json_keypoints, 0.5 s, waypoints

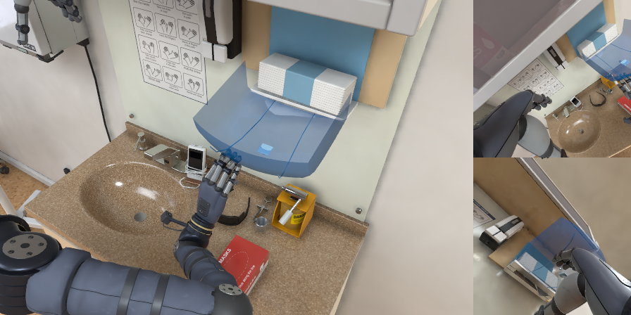R 539 -321 383, 98 -14 13, -13 2 99, 93, tips 15 -7 124, 21 101 125, 4 100 126, -13 101 122, -28 101 104. L 372 -32 744, 0 0 -100, -100 0 0, 96, tips 15 12 123, 21 -106 124, 4 -106 125, -13 -107 122, -28 -104 102. Camera -34 -695 1042, 63 39 -67, 53 -85 0
{"right": {"points": [421.3, -304.2, 367.1, 546.4, -322.4, 326.7, 531.7, -319.8, 439.0], "thumb": [14.6, -7.5, 124.3], "index": [21.1, 101.2, 125.0], "middle": [4.4, 100.4, 125.7], "ring": [-12.7, 101.2, 122.1], "little": [-27.9, 101.2, 104.0]}, "left": {"points": [372.3, -31.6, 863.5, 314.2, -31.7, 743.6, 430.2, -31.6, 743.5], "thumb": [15.0, 12.0, 123.1], "index": [21.1, -105.6, 124.2], "middle": [4.0, -106.2, 125.3], "ring": [-12.5, -106.9, 121.5], "little": [-28.1, -104.4, 102.2]}}

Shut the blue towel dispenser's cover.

{"right": {"points": [417.7, -308.7, 487.1, 538.5, -322.0, 433.5, 535.4, -321.1, 547.4], "thumb": [14.7, -7.5, 124.3], "index": [21.1, 100.7, 125.5], "middle": [3.7, 101.9, 125.0], "ring": [-12.6, 100.5, 122.0], "little": [-27.9, 101.5, 104.5]}, "left": {"points": [372.1, -31.1, 863.6, 314.1, -31.2, 743.6, 430.1, -31.1, 743.6]}}
